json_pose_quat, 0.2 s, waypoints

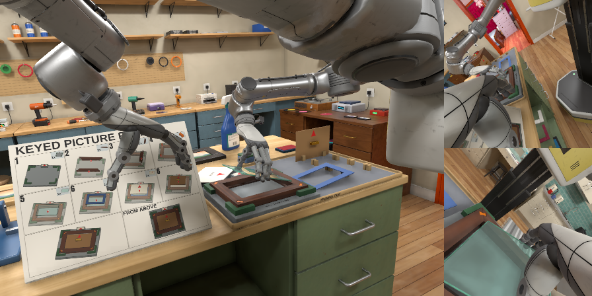R 543 -10 948, 1 27 -96, -97 25 5, 104, tips 8 -19 128, 25 120 130, 7 118 134, -11 120 128. L 447 365 1068, 0 0 -100, 5 100 0, 104, tips 7 24 126, 25 -126 126, 7 -127 126, -11 -127 123. Base. Camera -61 605 1266, 74 -61 -26, -65 -76 -7
{"right": {"position": [0.543, -0.010, 0.948], "rotation": [0.087, -0.606, 0.784, 0.102], "gripper": 0.104, "thumb": [0.008, -0.019, 0.128], "index": [0.025, 0.120, 0.130], "middle": [0.007, 0.118, 0.134], "ring": [-0.011, 0.120, 0.128]}, "left": {"position": [0.447, 0.365, 1.068], "rotation": [0.000, -0.026, -1.000, -0.001], "gripper": 0.104, "thumb": [0.007, 0.024, 0.126], "index": [0.025, -0.126, 0.126], "middle": [0.007, -0.127, 0.126], "ring": [-0.011, -0.127, 0.123]}, "base": [0.000, 0.000, 0.000]}

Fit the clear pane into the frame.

{"right": {"position": [0.543, -0.010, 0.947], "rotation": [0.085, -0.604, 0.786, 0.099], "thumb": [0.005, -0.001, 0.132], "index": [0.024, 0.110, 0.134], "middle": [0.008, 0.107, 0.136], "ring": [-0.010, 0.114, 0.130]}, "left": {"gripper": 0.103, "thumb": [0.007, 0.025, 0.126], "ring": [-0.011, -0.128, 0.122]}}
